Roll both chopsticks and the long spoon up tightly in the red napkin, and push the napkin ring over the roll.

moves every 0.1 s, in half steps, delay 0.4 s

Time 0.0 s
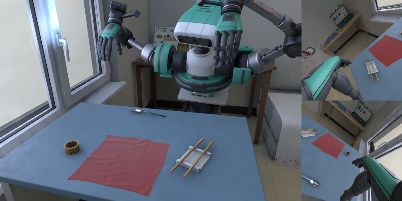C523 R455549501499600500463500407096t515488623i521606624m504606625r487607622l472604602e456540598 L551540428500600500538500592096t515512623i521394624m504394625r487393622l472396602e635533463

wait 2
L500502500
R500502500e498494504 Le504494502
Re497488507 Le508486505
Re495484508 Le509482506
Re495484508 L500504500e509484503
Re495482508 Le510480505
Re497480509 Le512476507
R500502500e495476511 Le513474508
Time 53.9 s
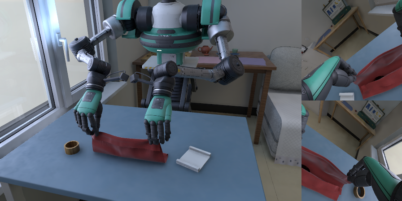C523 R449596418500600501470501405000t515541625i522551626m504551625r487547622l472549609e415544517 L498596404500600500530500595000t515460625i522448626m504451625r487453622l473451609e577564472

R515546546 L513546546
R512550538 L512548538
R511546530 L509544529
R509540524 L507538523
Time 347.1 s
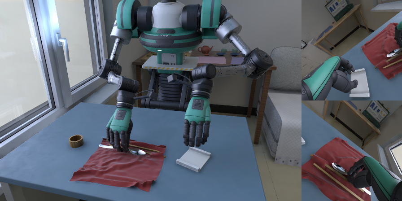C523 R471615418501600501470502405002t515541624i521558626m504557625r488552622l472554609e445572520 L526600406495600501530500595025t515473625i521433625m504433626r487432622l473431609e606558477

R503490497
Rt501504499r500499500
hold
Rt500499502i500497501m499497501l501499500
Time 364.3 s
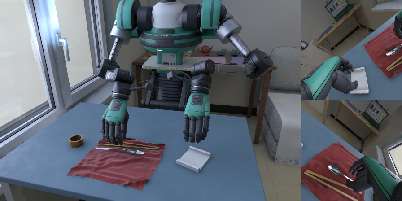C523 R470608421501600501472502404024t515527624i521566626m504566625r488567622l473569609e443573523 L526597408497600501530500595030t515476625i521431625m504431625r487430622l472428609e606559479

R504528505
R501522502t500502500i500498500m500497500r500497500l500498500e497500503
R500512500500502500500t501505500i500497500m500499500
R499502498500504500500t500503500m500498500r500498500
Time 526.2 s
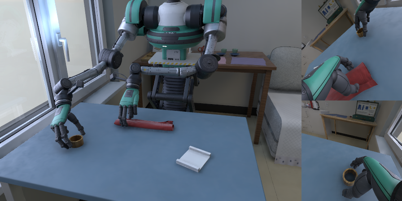C523 R423615434545588486470500404076t515502624i524593626m506593625r490540566l479539560e444561538 L468615470500600500527499596055t515487624i523417625m506417625r490460565l479461559e560567506

hold
hold
hold
L500498500
hold
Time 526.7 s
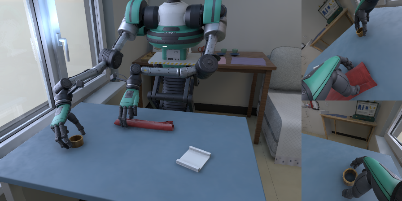C523 R423615434545588486470500404077t515501624i524593626m506593625r490540566l479539560e444561538 L468615470500600500527499596058t515490624i523416625m506416625r490460566l479461560e560567506

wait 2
Rt500505500i500496500m500495500
hold
Rt500505500m500495500
Rt500505500i500496500m500495500
Rt500505500m500495500
Rt500505500i500496500m500495500
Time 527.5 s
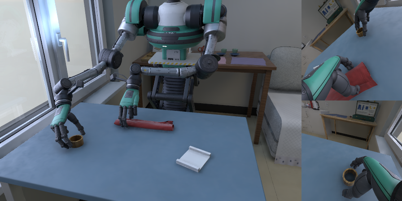C523 R423615434545588486470500404071t515504624i524590626m506589625r490540566l479539560e444561538 L468615470500600500527499596058t515490624i523416625m506416625r490460566l479461560e560567506

Rt500504500i500496500m500495500
Rt500504500i500496500m500495500
Rt500504500i500496500m500495500
Rt500504500i500495500m500495500
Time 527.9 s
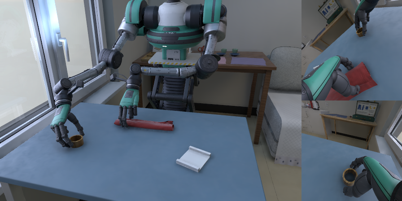C523 R423615434545588486470500404060t515509624i524586626m506584626r490540566l479539560e444561538 L468615470500600500527499596058t515490624i523416625m506416625r490460566l479461560e560567506

Rt500504500m500495500
Rt500504500i500495500m500494500
Rt500499500i500495500m500500499
Ri500494500
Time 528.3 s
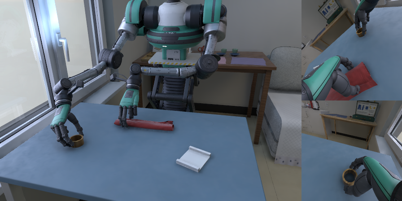C523 R423615434545588486470500404051t515514624i524581626m506578626r490540566l479539560e444561538 L468615470500600500527499596058t515490624i523416625m506416625r490460566l479461560e560567506

Rt500502500i500499500m500498500
Rt500510499i500498499m500494499r500500499l500500499
Rt501518498i499495499m500491499r500500497l500500497
Rt501520497i499492498m500491497l501500497
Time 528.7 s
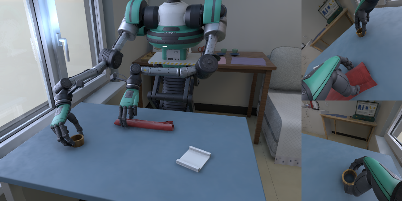C523 R423615434545588486470500404049t515513624i524576626m506577625r490540566l479539560e444561538 L468615470500600500527499596058t515490624i523416625m506416625r490460566l479461560e560567506

Rr500500497
Ri499491498m500490497r500500497l501501498
Ri499491499l501500498
Rr500500497l500500498
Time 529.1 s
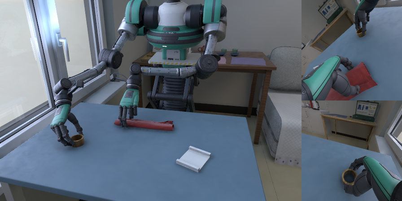C523 R423615434545588486470500404045t515515624i524576625m506575625r490540564l479539557e444561538 L468615470500600500527499596058t515490624i523416625m506416625r490460566l479461560e560567506

Rt501519497r500500497l500500498
hold
Rr500501497l500501498 L501502502
L501504502
L502506499
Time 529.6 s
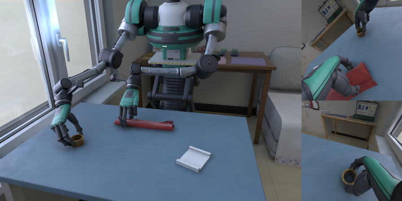C523 R423615434545588486470500404045t515515624i524575625m506575625r490540560l479539555e444561538 L468615470500600500527499596058t515490624i523416625m506416625r490460566l479461560e560567506

Rr499501499l500501499 L502506499
L500506500
hold
Rr500501499l500501499 Li501499500
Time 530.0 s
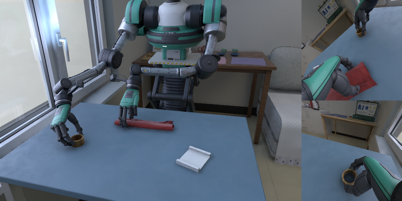C523 R423615434545588486470500404045t515515624i524575625m506575625r490541557l479540552e444561538 L468615470500600500527499596058t515490624i523416625m506416625r490460566l479461560e560567506

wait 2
Lt500495500i500505500m500505500
hold
Lt500495500
L501504502t500496500i500505500m500505500
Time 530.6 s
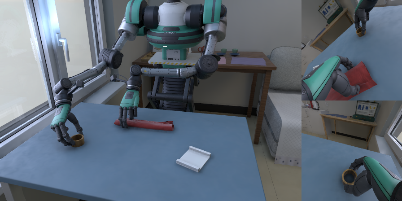C523 R423615434545588486470500404045t515515624i524575625m506575625r490542556l478542551e444561538 L468616470500600500527500596058t515490624i524416625m506416625r490460566l479461560e560568507

Lt500496500i500505500m500505500
Lt500496500m500505500
Lt500496500i500505500m500505500
Lt500496500i500505500m500505500
Lt500496500i500505500m500505500
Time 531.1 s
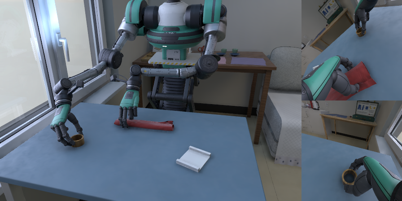C523 R423615434545588486470500404045t515515624i524575625m506575625r490542556l478542551e444561538 L468616470500600500527500596049t515485624i524420625m506422625r490460566l479461560e560568507

L503502501t500496500i500506500m500505500
Lt500496500i500506500m500505500
L500504500t500496500i500506500m500505500
Lt500496500i500506500m500505500
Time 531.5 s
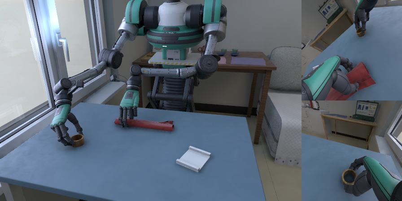C523 R423615434545588486470500404045t515515624i524575625m506575625r490542556l478542551e444561538 L468616470500600500527500596040t515481624i524423626m506428625r490460566l479461560e560568507

L501504502t500496500i500507500m500505500
Lt500495500i500507500m500505500
Lt500495500i499507500m500505500
Lt500495500i499508499m500506500
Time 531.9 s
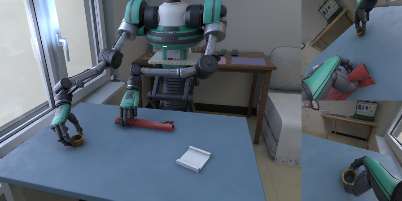C523 R423615434545588486470500404045t515515624i524575625m506575625r490542556l478542551e444561538 L468616470500600500527500596030t515477624i524428626m506434625r490460566l479461560e560568507

L501504502t500495500i500508499m500506500
Lt500494499i500508499m500507499
Lt500493500m500507499
L502502499i500505500m500506499
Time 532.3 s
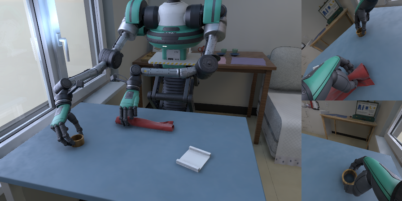C523 R423615434545588486470500404045t515515624i524575625m506575625r490542556l478542551e444561538 L468616470500600500527500596021t515473625i524435626m506439626r490460566l479461560e560568507

Lt500494500i500505500m500505500
Lt500492499i500505500m500505500
Lt500491499i500506499m500506499
Lt500497499i499507499
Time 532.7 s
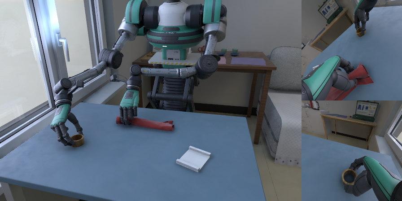C523 R423615434545588486470500404045t515515624i524575625m506575625r490542556l478542551e444561538 L468616470500600501527499596009t515469625i524443625m506446626r490460566l479461560e560568507

L500504500
Lt501492498i499503499
Lt501487497i498504498m499505497r500500499l500500499
Lt502482495i498505497m499506496r500500497l501500497
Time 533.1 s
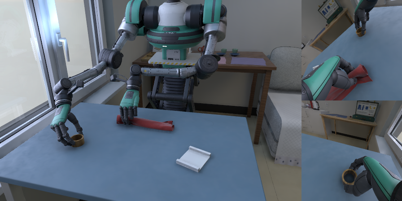C523 R423615434545588486470500404045t515515624i524575625m506575625r490542556l478542551e444561538 L468616470500600500527499596003t515466626i525447626m507449627r490460566l479461560e560568507

Lt502481494m499507496
Lr500500497
Lt502482495r500500497l501500497
hold
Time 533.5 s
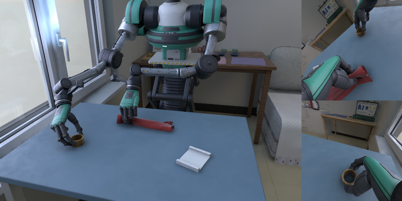C523 R423615434545588486470500404045t515515624i524575625m506575625r490542556l478542551e444561538 L468616470500600500527500596002t514467626i524449626m506451626r490460566l479461559e560567507

Lr500500497
Lr500500497l500500498
Ll500500498
Lr500499497l500500498
